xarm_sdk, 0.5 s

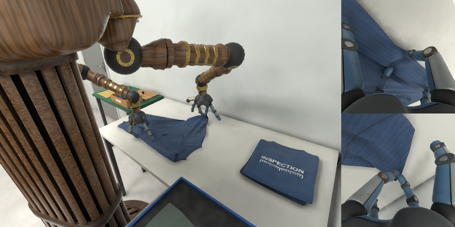R 724 -423 65, 13 -7 -99, 89 -44 14, 0, tips 0 -8 180, 115 0 177, 0 11 180, -127 0 173. L 452 -7 20, 0 0 -100, -90 44 0, 54, tips 0 38 178, 143 0 161, 0 -36 177, -146 0 158. Base. Camera -422 -579 694, 83 31 -47, 31 -95 -8
right.set_servo_cartesian([723.9, -423.1, 65.2, 171.8, 0.2, 63.5])
right.set_gripper_position(0)
right.move_thumb(0.0, -8.0, 180.5)
right.move_index(115.3, 0.0, 177.0)
right.move_middle(0.3, 10.5, 179.9)
right.move_ring(-126.6, 0.0, 172.6)
left.set_servo_cartesian([451.8, -7.1, 20.3, 180.0, 0.1, -116.3])
left.set_gripper_position(235)
left.move_thumb(0.0, 38.0, 178.2)
left.move_index(142.6, 0.0, 160.6)
left.move_middle(0.1, -35.7, 177.2)
left.move_ring(-146.1, 0.0, 157.5)
base.move(0.0, 0.0, 0.0)

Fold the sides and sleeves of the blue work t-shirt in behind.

right.set_servo_cartesian([724.2, -423.2, 65.0, 171.8, 0.2, 63.5])
right.move_thumb(0.0, 19.4, 161.7)
right.move_index(116.0, 0.0, 176.9)
right.move_middle(0.0, -26.3, 152.8)
right.move_ring(-129.7, 0.0, 170.5)
left.set_servo_cartesian([456.4, -9.6, 19.4, 179.9, 0.1, -116.3])
left.set_gripper_position(64)
left.move_thumb(0.0, 18.2, 171.1)
left.move_index(138.1, 0.0, 164.1)
left.move_middle(0.0, -11.1, 167.3)
left.move_ring(-138.1, 0.0, 163.9)
